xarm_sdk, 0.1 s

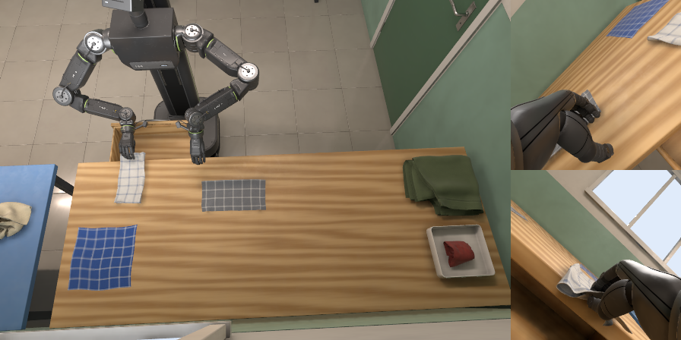R 495 -127 790, 67 3 -74, 74 3 67, 0, tips 13 37 102, 18 48 104, 4 48 104, -11 45 102, -24 46 92. L 546 194 871, 0 0 -100, -100 5 0, 44, tips 13 -11 104, 18 -68 105, 3 -67 105, -10 -68 102, -23 -69 92. Base. Camera 1181 428 2217, -38 2 -92, 5 100 0
right.set_servo_cartesian([494.5, -126.7, 789.6, 138.2, 0.1, 92.5])
right.set_gripper_position(0)
right.move_thumb(13.4, 37.1, 101.5)
right.move_index(17.6, 47.9, 104.3)
right.move_middle(3.7, 47.6, 103.6)
right.move_ring(-10.9, 44.8, 102.0)
right.move_little(-23.6, 46.4, 91.8)
left.set_servo_cartesian([545.7, 194.4, 871.5, -180.0, -0.1, -92.6])
left.set_gripper_position(460)
left.move_thumb(12.7, -11.2, 104.3)
left.move_index(17.8, -67.5, 105.3)
left.move_middle(3.2, -67.3, 105.4)
left.move_ring(-10.5, -68.1, 102.3)
left.move_little(-23.4, -69.4, 91.6)
base.move(0.0, 0.0, 0.0)

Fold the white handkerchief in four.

right.move_thumb(14.4, 42.7, 99.4)
right.move_index(17.1, 41.7, 102.1)
right.move_middle(3.7, 46.9, 103.2)
right.move_ring(-10.9, 45.1, 102.0)
right.move_little(-23.5, 47.2, 91.8)
left.set_servo_cartesian([545.6, 194.5, 871.6, -180.0, 0.0, -92.6])
left.set_gripper_position(463)
left.move_thumb(12.8, -11.0, 104.2)
left.move_index(17.8, -67.7, 105.3)
left.move_middle(3.2, -66.9, 105.3)
left.move_ring(-10.4, -68.4, 102.3)
left.move_little(-23.3, -68.7, 91.6)
base.move(-0.1, 0.0, 0.0)
